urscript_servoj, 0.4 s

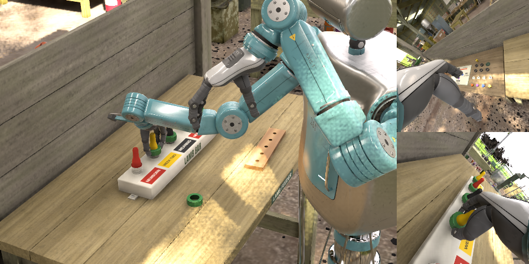R joints 49 3 20 62 -49 -115 101, 485 -442 74, 0 0 -100, -69 -73 0, 41, tips 15 18 124, 24 74 125, 6 73 125. L joints 115 45 -54 100 81 -114 49, 458 250 530, 0 0 -100, -100 0 0, 96, tips 15 12 123, 21 -106 124, 4 -106 125. Torso joints 333. Base. Camera 764 1272 1087, -21 -85 -48, -97 25 -2
servoj([0.8590, 0.0537, 0.3536, 1.0786, -0.8632, -2.0014, 1.7590]) # right
rq_move(147) # right
set_thumb([0.015, 0.018, 0.124]) # right
set_index([0.024, 0.074, 0.125]) # right
set_middle([0.006, 0.073, 0.125]) # right
servoj([2.0047, 0.7929, -0.9397, 1.7483, 1.4074, -1.9943, 0.8517]) # left
rq_move(0) # left
set_thumb([0.015, 0.012, 0.123]) # left
set_index([0.021, -0.106, 0.124]) # left
set_middle([0.004, -0.106, 0.125]) # left
set_torso([0.333])
set_base([0.000, 0.000, 0.0000])

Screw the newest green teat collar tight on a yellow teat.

servoj([0.6476, 0.0707, 0.2414, 1.4260, -0.7453, -1.8653, 1.2989]) # right
rq_move(131) # right
set_thumb([0.015, 0.015, 0.124]) # right
set_index([0.024, 0.077, 0.125]) # right
set_middle([0.006, 0.076, 0.125]) # right
servoj([2.0054, 0.7930, -0.9393, 1.7494, 1.4081, -1.9951, 0.8528]) # left
set_base([0.000, 0.000, 0.0003])
